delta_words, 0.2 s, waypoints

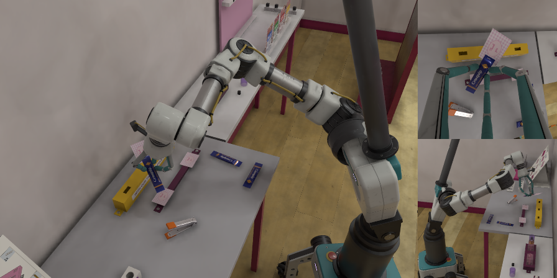R -202 813 775, -25 89 37, 86 3 51, 22, tips 0 -30 201, 10 4 198, -10 4 199. Base. Camera 947, -3 68 74, 100 4 0

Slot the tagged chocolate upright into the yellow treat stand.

R right 8 up 6 away 38 tipaway 8 ccw 13 tipleft 5 close 15t500507499i500496499m500495499
